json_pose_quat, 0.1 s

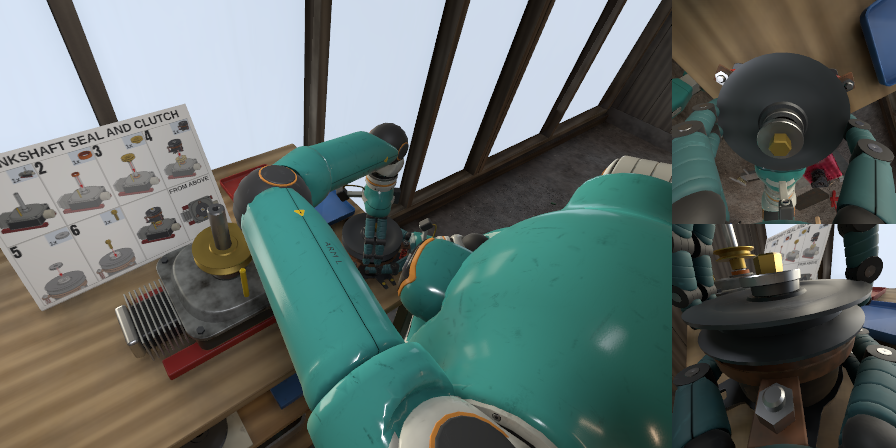R 360 -176 54, 75 65 -10, 65 -76 -9, 105, tips 0 -61 147, 12 59 147, -12 61 146. L 366 -172 100, -2 1 -100, 65 -76 -2, 124, tips 0 71 146, 12 -70 146, -12 -70 146. Base. Camera 72 326 708, 44 -55 -71, -74 -67 7
{"right": {"position": [0.360, -0.176, 0.054], "rotation": [0.262, -0.706, -0.231, -0.617], "gripper": 0.105, "thumb": [0.000, -0.061, 0.147], "index": [0.012, 0.059, 0.147], "middle": [-0.012, 0.061, 0.146]}, "left": {"position": [0.366, -0.172, 0.100], "rotation": [0.006, -0.937, -0.348, 0.009], "gripper": 0.124, "thumb": [0.000, 0.071, 0.146], "index": [0.012, -0.070, 0.146], "middle": [-0.012, -0.070, 0.146]}, "base": [0.000, 0.000, 0.000]}

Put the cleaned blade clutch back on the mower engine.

{"right": {"position": [0.362, -0.173, 0.101], "rotation": [0.269, -0.696, -0.227, -0.626], "gripper": 0.090, "thumb": [0.000, -0.010, 0.141], "index": [0.012, 0.016, 0.143], "middle": [-0.012, 0.016, 0.143]}, "left": {"position": [0.368, -0.172, 0.125], "rotation": [0.002, -0.938, -0.347, 0.008], "gripper": 0.109, "thumb": [0.000, 0.025, 0.149], "index": [0.012, -0.026, 0.150], "middle": [-0.012, -0.026, 0.149]}}
